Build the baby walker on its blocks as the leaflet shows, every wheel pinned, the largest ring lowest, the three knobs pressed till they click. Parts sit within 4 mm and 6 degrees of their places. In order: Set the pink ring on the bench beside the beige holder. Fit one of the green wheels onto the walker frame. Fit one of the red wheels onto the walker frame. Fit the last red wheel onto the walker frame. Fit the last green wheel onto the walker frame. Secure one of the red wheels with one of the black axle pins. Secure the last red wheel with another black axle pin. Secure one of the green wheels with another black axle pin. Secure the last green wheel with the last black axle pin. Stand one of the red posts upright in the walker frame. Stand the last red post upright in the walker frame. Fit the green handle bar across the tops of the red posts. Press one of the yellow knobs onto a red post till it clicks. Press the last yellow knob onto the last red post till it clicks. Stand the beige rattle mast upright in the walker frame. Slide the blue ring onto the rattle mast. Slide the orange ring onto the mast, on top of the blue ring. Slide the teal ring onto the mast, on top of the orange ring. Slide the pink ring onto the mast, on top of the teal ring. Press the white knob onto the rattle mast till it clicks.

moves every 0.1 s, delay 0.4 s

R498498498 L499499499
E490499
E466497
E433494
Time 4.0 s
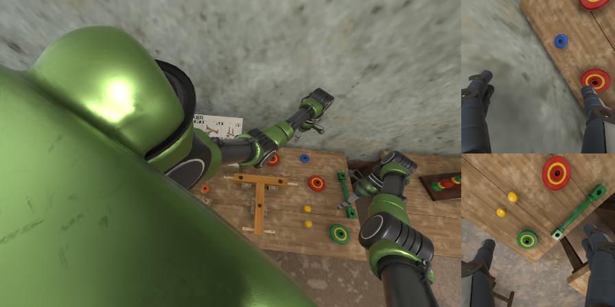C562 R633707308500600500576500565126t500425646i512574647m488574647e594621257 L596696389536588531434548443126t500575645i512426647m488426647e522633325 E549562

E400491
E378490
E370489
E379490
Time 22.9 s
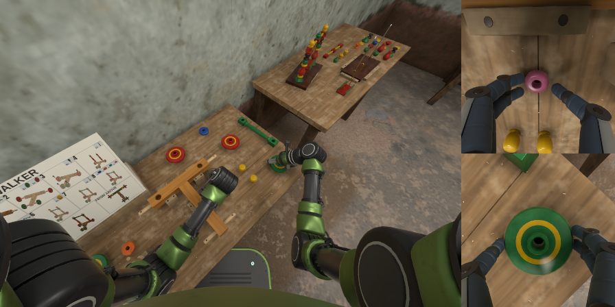C558 R563706366500594534600500500094t500444645i512555647m488556647e561657263 L489703331511599500436507576041t500529645i512471646m488471646e447659246 E500557

R493480494489505506500 L490485504501480488500
R489480489485506508500 L490485504501481488500
R486481485483507509500 L489486505501481488500
R483483482482507509500 L489487505501480489500
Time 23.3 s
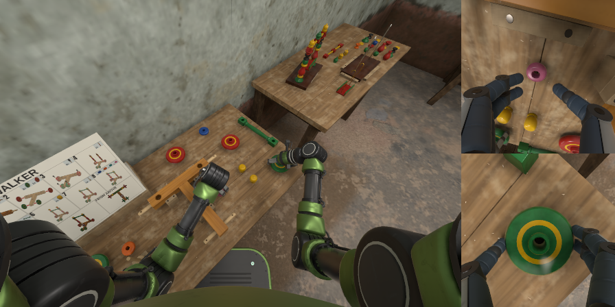C558 R563704366499595533600501499092t500446645i512555647m488556647e561657264 L487697332525596507421517559044t500531645i512470646m488470647e446659244 E500557

R481485480481508509500 L489487505500480489500
R480486479481508510500 L488487505500480489500
R480488478481508510500 L488488506500480488500
R480488478481507510500 L488489506500480488500
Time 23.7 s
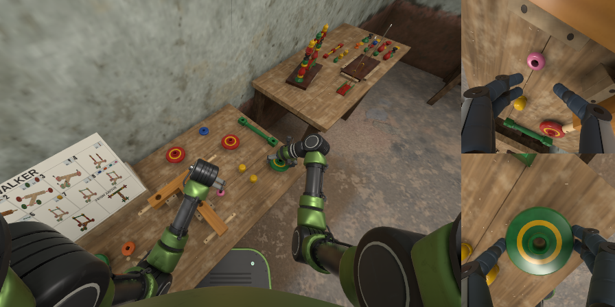C558 R559697362492598515599510491092t500446645i512555647m488556647e562656268 L484692334537592516413528539045t500531646i512470646m488470647e445659242 E500557

R479489477481507509500 L488489506499480489500
R478488476481508509500 L487489506499480489500
R478489475481508509500 L487490507499480489500
R477489475481508510500 L487491507499480489500
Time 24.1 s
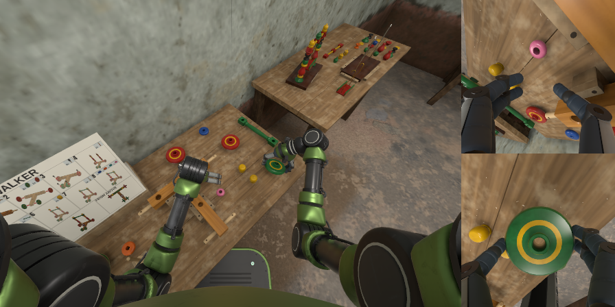C558 R552692354481598493596517478092t500446645i512555647m488556647e562655270 L480687337544586526410541517045t500531646i512470646m488470647e445659241 E500557

R477490474481507510500 L487491506499480489500
R476492473481507510500 L487491507499480489500
R476494471481507509500 L487492507499480489500
R475497470481508509500 L487493507498480489500
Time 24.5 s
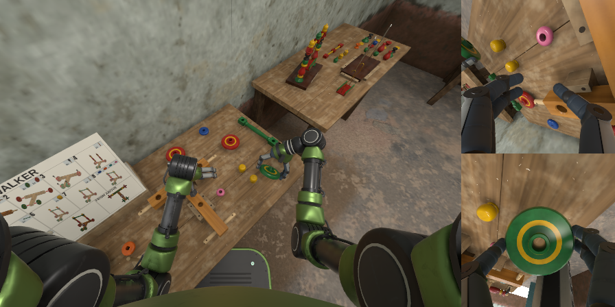C558 R544688345468591473591521464092t500446645i512555647m488556647e561656270 L476683340548580537416554494045t500531646i512470646m488470647e446659241 E500557

R475500468481508509500 L487494507498480489500
R474506467481507510500 L486494508498480489500
R473511467481507510500 L486495508498480489500
R473517467481507510500 L487496509498480489500
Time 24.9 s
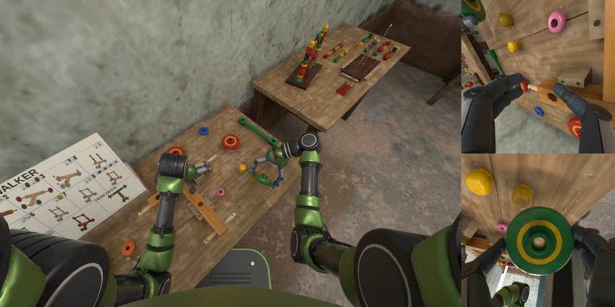C558 R535686335455578457584521451092t500446645i512555647m488556647e560657265 L471680343548573548428564473045t500531646i512470646m488470647e446659241 E500557

R473520467481507509500 L487497509498480489500
R474522468482506509500 L487498509498480489500
R476521470484506508500 L486499508498480489500
R480517475487505507500 L487499509497480489500
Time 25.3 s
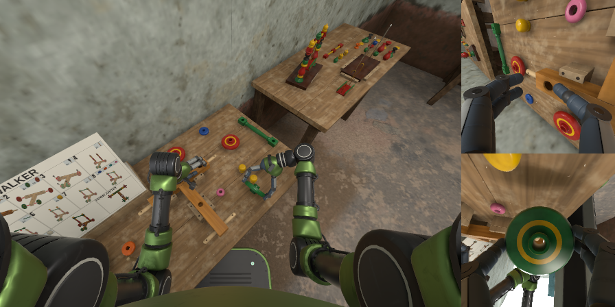C558 R525688324442560445577518439092t500446645i512555647m488556647e558658257 L466678346545568558447572456045t500531646i512470646m488470647e446659241 E500557

R484512480491503505500 L487500509497480489500
R490506488495502503500 L487500509497480489500
L487501509497480489500
L487501509497480489500
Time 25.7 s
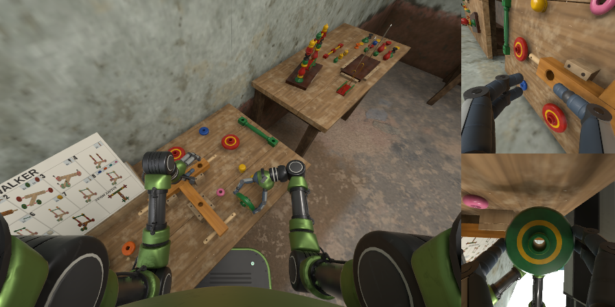C558 R515695312432541438570511430092t500446645i512555647m488556647e557659249 L461678350538564566470576443045t500531646i512470646m488470647e447659242 E500557

L488501510497480489500
L488500510497480489500
L488500510496480489500
L488501509496480489500
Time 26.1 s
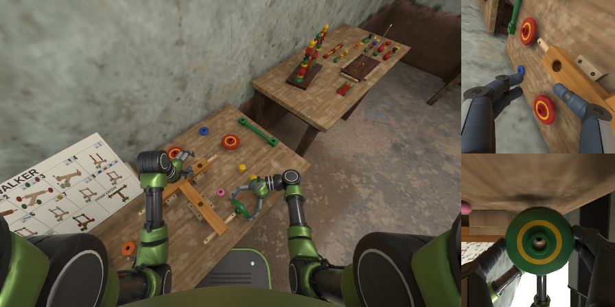C558 R512697309430534438568509428092t500446645i512555647m488556647e557659247 L456678354530563572496576436045t500531646i512470646m488470647e447659244 E500557

L487501510496480489500
L487501510496480489500
L488501510495481490500
L488501510495481490500
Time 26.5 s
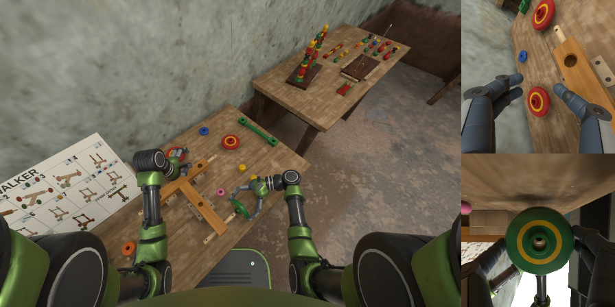C558 R512697309430534438568509427092t500446645i512555647m488556647e557659247 L452679358520563576523572434045t500531646i512470646m488470647e447659246 E500557

L488502510495480490500
L488502510495480489500
L488502511495480489500
L488503511494481489500
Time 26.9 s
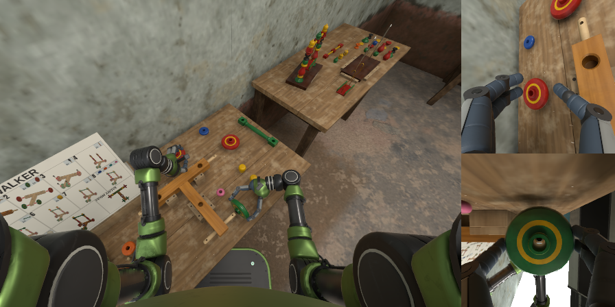C558 R512697309430534438568509427092t500446645i512555647m488556647e557659247 L447679362509565575547564439045t500531646i512470646m488470647e446659250 E500557

L488504511494481490500
L488504511494481490500
L489504510493481490500
L489505510493481489500
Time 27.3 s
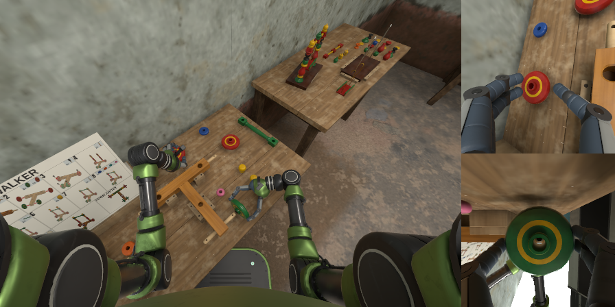C558 R512697309430534438568509427092t500446645i512555647m488556647e557659247 L442680366500569572569552450045t500531646i512470646m488470647e445658254 E500557

L490506510493481489500
L490507510492481489500
L490508510492481489500
L491510509492481490500
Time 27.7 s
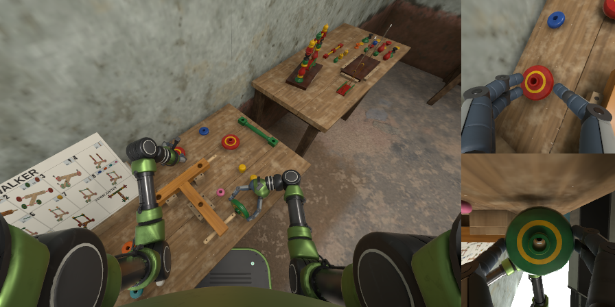C558 R512697309430534438568509427092t500446645i512555647m488556647e557659247 L438682370493576565585539465045t500531646i512470646m488470647e444658259 E500557

L492511509492482490500
L493512508491482489500
L494513507491483489500
L495513506491484489500
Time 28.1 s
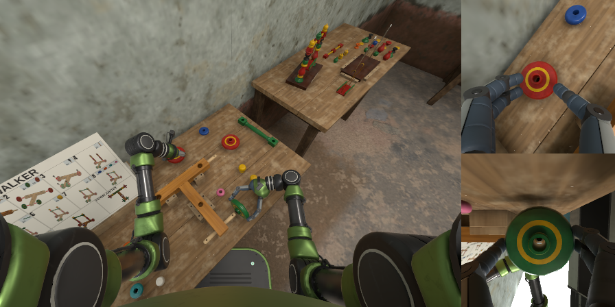C558 R512697309430534438568509427092t500446645i512555647m488556647e557659247 L434685373489583555596523483045t500531646i512470646m488470647e442657265 E500557

L497512505491486490500
L498510503493488492500
L499507501495491494500
L500504500
